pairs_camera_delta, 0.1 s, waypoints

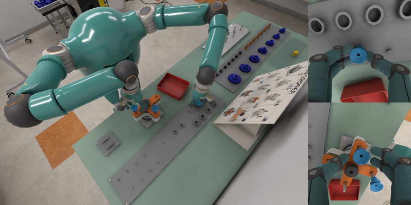R -85 22 680, -1 49 87, -91 -37 20, 40, tips 0 -29 145, 12 28 146, -12 28 146. L 230 6 817, 11 47 88, -85 50 -16, 18, tips 0 18 144, 12 -18 145, -12 -17 145. Base. Camera 756, -5 -50 -87

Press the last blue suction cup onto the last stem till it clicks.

R: position x=+0 y=+0 z=+1 rotation rx=+0.2 ry=-0.2 rz=+0.1 grip=+1 thumb thumb_x=+0 thumb_y=-1 thumb_z=+0 index index_x=+0 index_y=+1 index_z=+0 middle middle_x=+0 middle_y=+2 middle_z=+0 | L: position x=+0 y=+1 z=+0 rotation rx=-0.4 ry=+0.1 rz=+0.4 grip=-17 thumb thumb_x=+0 thumb_y=-7 thumb_z=-1 index index_x=+0 index_y=+8 index_z=-1 middle middle_x=+0 middle_y=+6 middle_z=-1 | base forward=+0 left=+0 turn_left=+0.0
